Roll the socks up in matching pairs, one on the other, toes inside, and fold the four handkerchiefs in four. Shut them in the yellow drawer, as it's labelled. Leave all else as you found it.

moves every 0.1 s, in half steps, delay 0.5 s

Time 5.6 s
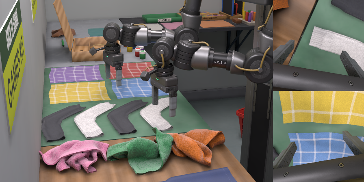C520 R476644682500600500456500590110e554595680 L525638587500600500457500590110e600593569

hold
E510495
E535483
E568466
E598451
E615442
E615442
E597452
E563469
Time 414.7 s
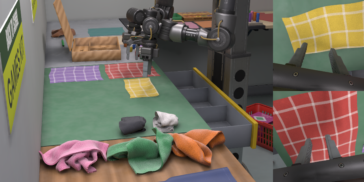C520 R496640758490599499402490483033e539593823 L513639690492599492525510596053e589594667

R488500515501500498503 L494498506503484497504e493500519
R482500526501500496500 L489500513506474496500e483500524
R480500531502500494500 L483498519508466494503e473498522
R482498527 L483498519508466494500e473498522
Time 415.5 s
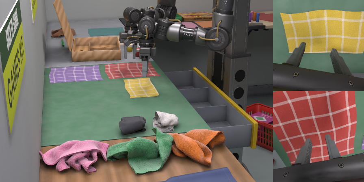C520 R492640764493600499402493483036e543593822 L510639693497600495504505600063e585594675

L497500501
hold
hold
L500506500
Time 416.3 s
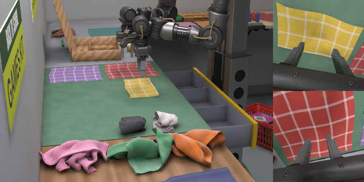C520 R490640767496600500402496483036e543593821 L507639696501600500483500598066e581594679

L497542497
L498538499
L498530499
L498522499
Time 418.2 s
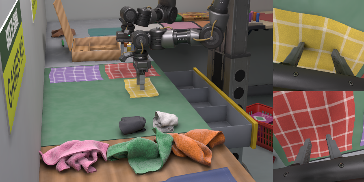C520 R490639767495600500402495483036e543593821 L506655696500600500483500599066e582594684

hold
hold
L500502500
L500502500500500500495
hold
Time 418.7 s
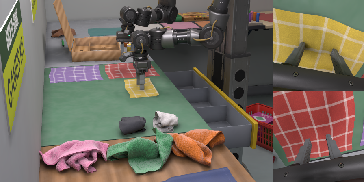C520 R490639767495600500402495483036e543593821 L506655696500600500483500599056e582594684

hold
hold
L500502500500500500494
hold
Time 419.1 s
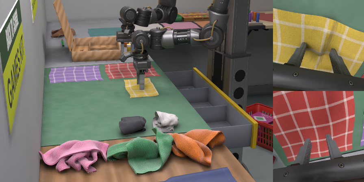C520 R490639767495600500402495483036e543593821 L506655696500600500483500599051e582594684

hold
hold
L500502500500500500494
hold
hold
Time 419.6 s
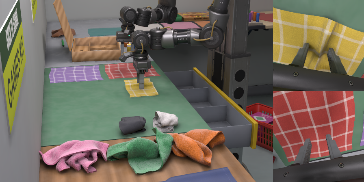C520 R490639767495600500402495483036e543593821 L506655696499600500483500598045e582594684

hold
L501502498500500500495
hold
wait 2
L500502500500500500494
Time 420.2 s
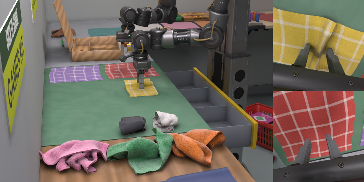C520 R490639767495600500402495483036e543593821 L506655696499600500483500598039e582594684

hold
hold
hold
L500502500500500500495
hold
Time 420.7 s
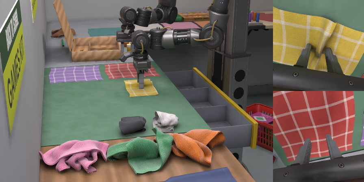C520 R490639767495600500402495483036e543593821 L506655696499600500483500598029e582594684

hold
hold
L500502500500500500494
hold
hold
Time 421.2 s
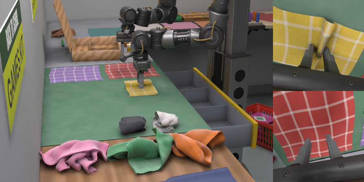C520 R490639767495600500402495483036e543593821 L506655696499600500483500598024e582594684

hold
L501502498501500498494
hold
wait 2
L500502500500500500494
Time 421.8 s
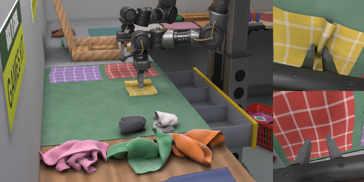C520 R490639767495600500402495483036e543593821 L506655696499600500483500598018e582594684

L500502500500500500494
L500504500500500500495
L500504500500500500495
hold
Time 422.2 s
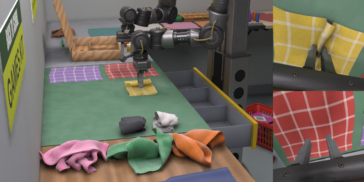C520 R490639767495600500402495483036e543593821 L506655695500600500483500598012e582594685

hold
hold
hold
hold
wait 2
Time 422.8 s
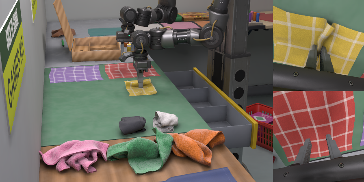C520 R490639767495600500402495483036e543593821 L506655696500600500483500598009e582594685

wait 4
L501498498
L501492498
L501484498497500501500
L500476500
L500468500
L502466501499500502500
L502466501
L500466500497500501500
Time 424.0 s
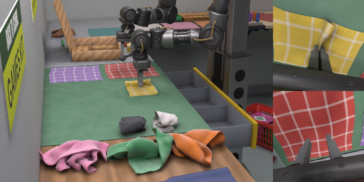C520 R490640767496600500402496483036e543593821 L506653695500600500483500598003e582594684

L501466498497500501500
L504466495497500501500
L508466494497500503500
L512464491494500504500
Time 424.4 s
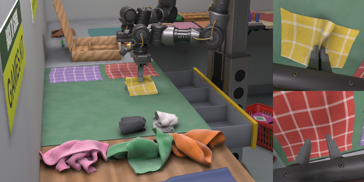C520 R490639767495600500402495483036e543593821 L506647696498600499483501599003e582594681

L517462489494500504500
L517460487494500504500
L517462487
L515464486497500503500
